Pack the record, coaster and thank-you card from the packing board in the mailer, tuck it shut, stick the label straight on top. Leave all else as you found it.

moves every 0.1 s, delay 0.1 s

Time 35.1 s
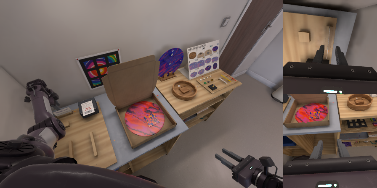C549 R592644284462558572588500547038e628538195 L357666363500600503454497589030e414602291 E517549

hold
hold
hold
hold
L502499499
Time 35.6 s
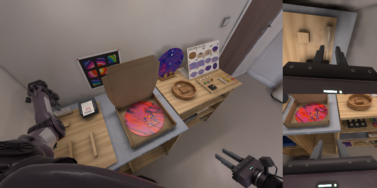C549 R592644284462558572588500547038e628538195 L357667363499600503454496589030e414602291 E517549

hold
hold
hold
L501504499
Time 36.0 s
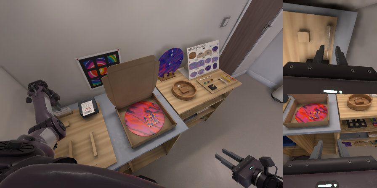C549 R592644284462558572588500547038e628538195 L357667363499600503454496589030e414602291 E517549

L501511498
L500515499
L500515499
L500512499
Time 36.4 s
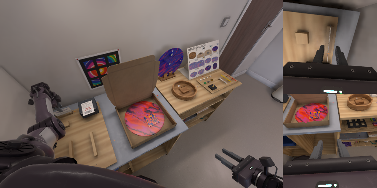C549 R592644284462558572588500547038e628538195 L358673363499600503454497589030e414601291 E517549

L500509499
L500504498
hold
hold
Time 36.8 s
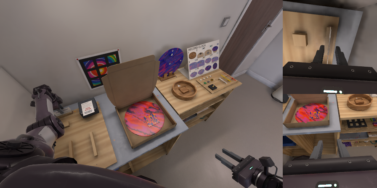C549 R592644284462558572588500547038e628538195 L357676363499600503454496589030e413600292 E517549

hold
L500499499500500500470
hold
hold
L501499499
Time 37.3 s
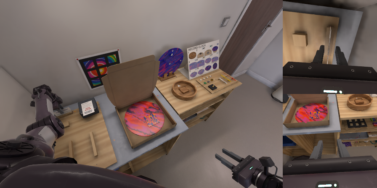C549 R592644284462558572588500547038e628538195 L357676363499600503454497589030e413600292 E517549

hold
hold
hold
hold
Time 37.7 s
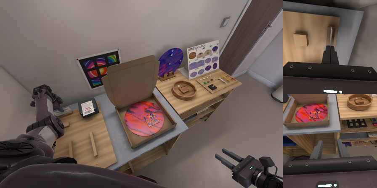C549 R592644285462558572588500547038e628538196 L358676363499600503454497589000e413601292 E517549

L499494501
L499485501
L500474500501500501500
L501465499501502502500
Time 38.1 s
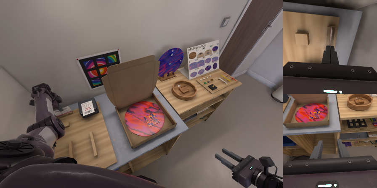C549 R592644284462558572588500547038e628538195 L358672362499600502455498589000e414601292 E517549

L509467494501510503500
L521476486500522505500
L529484480499531507500
L532490478498535508500
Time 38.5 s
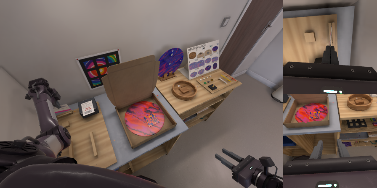C549 R592644284462558572588500547038e628538195 L364660359493600504476495597000e419608285 E517549

L533494478498536508500
L533496478498537508500
L537495479498537508500e524516472
L543494480498536509500
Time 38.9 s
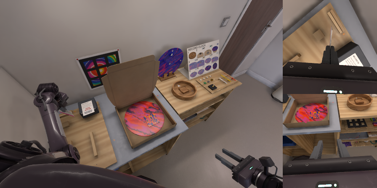C549 R592644284462558572588500547038e628538196 L378657350483598508531498595000e429619271 E517549

L548494483500533509500
L554493487501529509500
L558492491502522508500
L559493496504516507500
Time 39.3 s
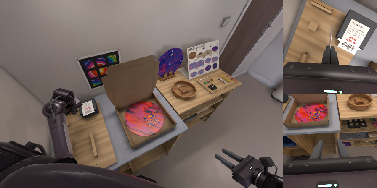C549 R592644285462558572588500547038e627538196 L403653344474594519572506569000e438624252 E517549

L560493500505512506500
L560493501506510505500
L560494501506509505500
L560494501506508505500e464489513
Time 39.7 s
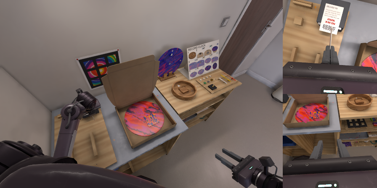C549 R592644285462557572588500547038e627539196 L426650344469590530581508559000e430622244 E517549

L560494501506508506500e471489526
L560494501505509506500e479490536
L560495502504513508500e488491543
L558499504503519511500e498491550
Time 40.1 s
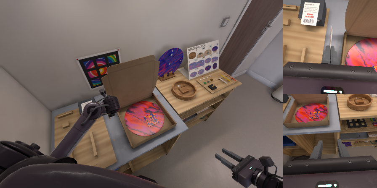C549 R592644285462558572588500547038e628539196 L453647344465584542587512548000e416617254 E517549

L550504508500525515500e506491548
L538509511497529517500
L526513512495531519500
L517515513493531520500
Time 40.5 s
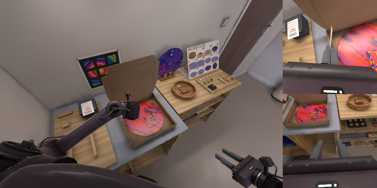C549 R592644285462558572588500547038e627538196 L473649348465576555593534512000e416613274 E517549

L513516513492531519500
L512516512492531519500
L512516512493531519500
L512516513493531519500
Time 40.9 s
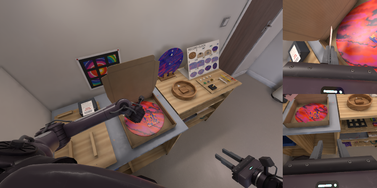C549 R592644284462558572588500547038e627538196 L480657354470572563573560466000e418606288 E517549

L512517512492530519500
L512520511493529519500
L509525507496523516500
L504531503500514511500
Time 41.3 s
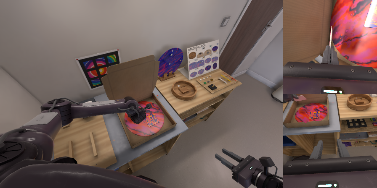C549 R592644284462558572588500547038e627538195 L485665360478571567530570436000e421592305 E517549

L501531499502507505500
L499522498503502502500
L499512498
L499505498
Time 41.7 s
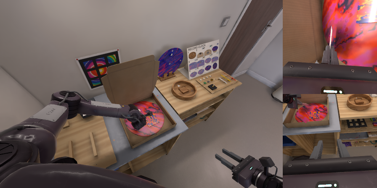C549 R592644284462558572588500547038e627538195 L486677360478567571518574436000e428587311 E517549

hold
hold
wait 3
L498500499
hold
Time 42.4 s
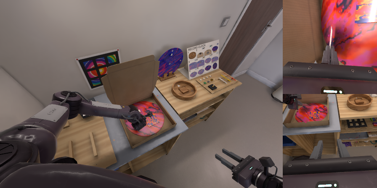C549 R592644284462558572588500547038e627538195 L486677360479567571519574435000e429587312 E517549

hold
hold
L499504499501500500500
L499509499503500500500
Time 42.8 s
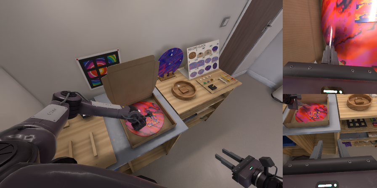C549 R592644284462557572588500547038e627538195 L486678360478567571519574436000e429587312 E517549

L499510499
L500507499502501500500
L499503499
hold
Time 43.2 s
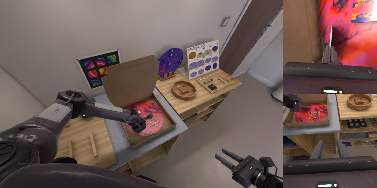C549 R592644284462558572588500547038e627538195 L486682360479565573518576438000e432587312 E517549

L499500499
hold
L499500499500500500524
hold
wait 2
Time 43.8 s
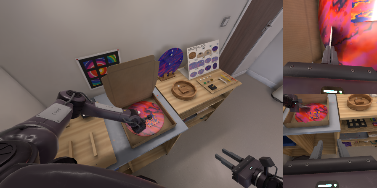C549 R592644284462558572588500547038e627538195 L486682360479564573518576438000e432587312 E517549

hold
hold
L499500499499500500500
L499502498495500499500
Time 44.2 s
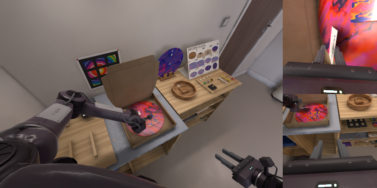C549 R592644284462558572588500547038e627538195 L486682360479564573518576438024e432587312 E517549

L500505496491499497500
L500506493488499496500e495502497
L500507491487500496500
L502504489488500496500
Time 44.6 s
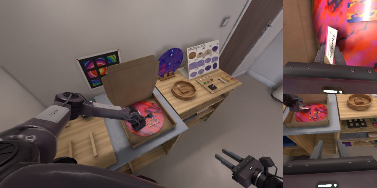C549 R592644284462557572588500547038e627538196 L486684358481574565521568429024e430588311 E517549

L503500487490500497500
L503492488
L502485490
L501477491
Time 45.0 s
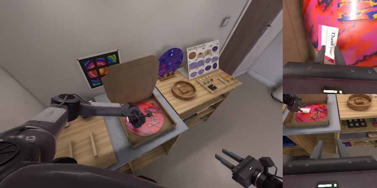C549 R592644284462557572588500547038e627539195 L488684353484583554524556421024e427589310 E517549

L501470493503499498500
L502467492511497494500
L503468488519495491500
L503471487521494490500
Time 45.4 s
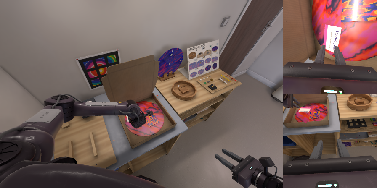C549 R592644284462557572588500547038e627538195 L489672350486579560527561425024e422589308 E517549

L503474488519494490500
L502482491514496493500
L500490495509498496500
L499495498
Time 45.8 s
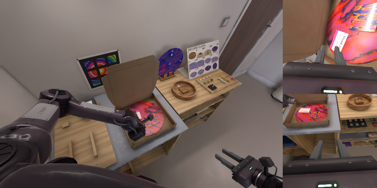C549 R592644284462557572588500547038e627539196 L491661345491562578542574447024e421583311 E517549

hold
hold
hold
B500499501
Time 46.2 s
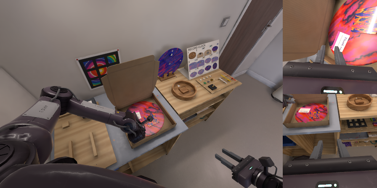C549 R592644284462557572588500547038e627539196 L491660344491559580543575450024e422581312 E517549

B501496506
B504490516
B507482528
B509475540
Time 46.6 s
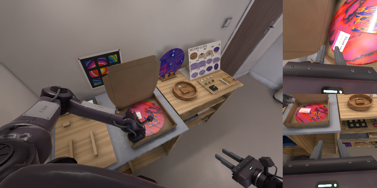C549 R592644285462558572588500547038e630539198 L491660345491559580543575449024e423581312 E517549

B512469550
B514464558
B516460564
B518457570
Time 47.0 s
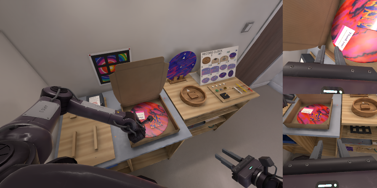C549 R592644285462558572588500547038e628539196 L491660345491559580543575449024e422581313 E517549

B519455574
B519453576
B519453576
B519455574
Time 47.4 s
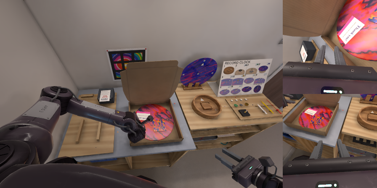C549 R592644285462558572588500547038e627539196 L491660345491559580543575449024e422581313 E517549

B518457571
B517460565
B515464558
B512470550
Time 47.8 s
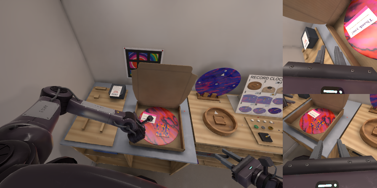C549 R592644285462557572588500547038e627539196 L490660345491559580543575449024e421581313 E517549

B509476540
B506482529
B504489517
hold
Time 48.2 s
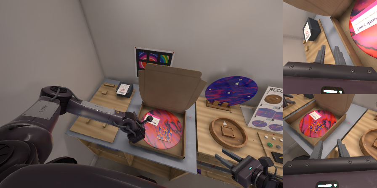C549 R591644284462558572588500547038e626538195 L490660344491559580543575449024e421581312 E517549

hold
hold
hold
hold
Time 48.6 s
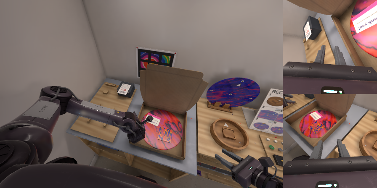C549 R592644284462558572588500547038e628538196 L491660345491559580543575449024e422581312 E517549

R500499500 L500499500499500500540
R500495506501498500500 L498497502495503499540
R501489514503495501500 L496495503489507498540
R501482525505492502500 L495491506483510496540
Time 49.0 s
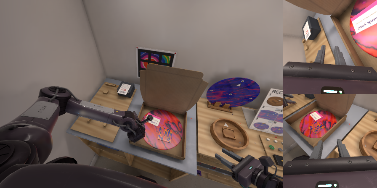C549 R592644286461557572588500548038e627539196 L490659345493562578542573446024e420580312 E517549

R503476534507489502500 L495489508478513496540
R504470541508486503500 L494487508476514496536
R506468545508485503500 L494486507476514495500
R507467547509485503500 L494486506476514495500e488478498
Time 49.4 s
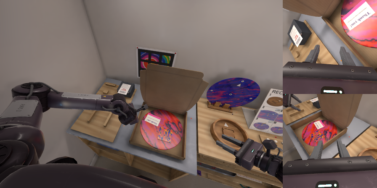C549 R594632303445547569577497564038e629549197 L489654349511585552532546417069e406570308 E517549

R507467546509485503500 L494485506476514496500
R506469543509486503500 L495485505477513496500
R504471540508486503500 L495486504478512495500
R503472537507487503500 L495485505479512494500
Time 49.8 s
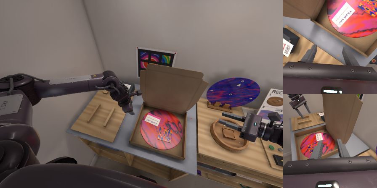C549 R597620321430536562564491577038e628565204 L486649351523595520517517403070e404565308 E517549

R503473535507488502500 L495483506481511492500
R503475533507488502500 L496482506484509491500
R502477529506489502500 L498482507488506488500
R503479526505491501500 L500482509492503486500
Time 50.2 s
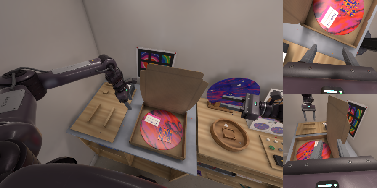C549 R599609336417526550548485587038e626571229 L484642354534593488501487401070e408562311 E517549

R503480525505492501500 L500482509494502486500
R500477529506491502500 L502480512497500483500
R496475535507490502500 L504479516501495477500
R486478530506492501500 L505479517505491475500
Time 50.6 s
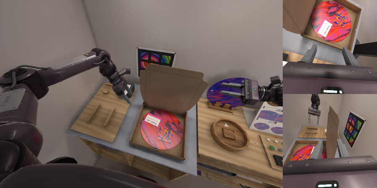C549 R600600349410519540536479591038e618559255 L485633359554582479493479403070e408562311 E517549

R472488517503495500500 L505479516508489475500
R472497507 L506479515509488476500
R480499502 L507478514509487476500
R489500500 L507478515509487476500
